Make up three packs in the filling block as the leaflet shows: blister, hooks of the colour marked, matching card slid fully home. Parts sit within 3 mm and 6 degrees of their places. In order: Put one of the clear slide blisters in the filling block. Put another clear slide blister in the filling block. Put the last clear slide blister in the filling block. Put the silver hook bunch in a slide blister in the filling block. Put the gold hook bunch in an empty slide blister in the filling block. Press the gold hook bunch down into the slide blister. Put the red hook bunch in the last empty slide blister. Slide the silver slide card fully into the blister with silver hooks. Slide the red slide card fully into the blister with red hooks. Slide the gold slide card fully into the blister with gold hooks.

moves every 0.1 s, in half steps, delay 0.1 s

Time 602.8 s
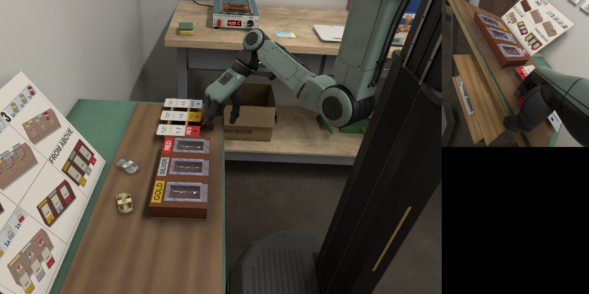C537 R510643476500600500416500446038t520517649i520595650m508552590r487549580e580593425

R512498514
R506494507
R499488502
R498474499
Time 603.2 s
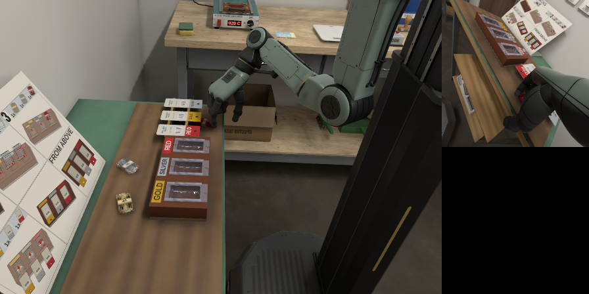C537 R511642478500600500416500446038t520517649i520595650m508552590r487549580e579593426

R499462497
R501464498
R500474500
R499488502
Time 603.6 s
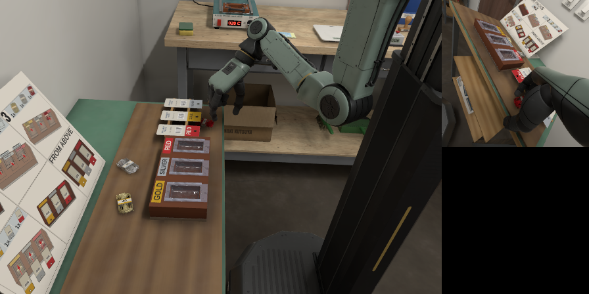C537 R511635477500600500416500446038t520517649i520595650m508552590r487549580e579593427

hold
hold
Rt500499500i500502500
Rt500493501i499509501
Rt500484501i499515501
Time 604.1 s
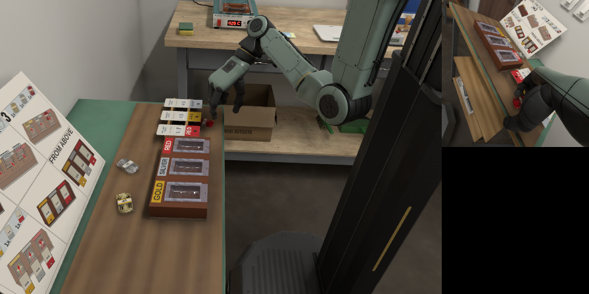C537 R511634478500600500416500446039t520517649i520596650m508552590r487549580e579593427

Rt500475500i500524499
Rt500480499i501517499
Rt500487498
Rt500494498i500505498
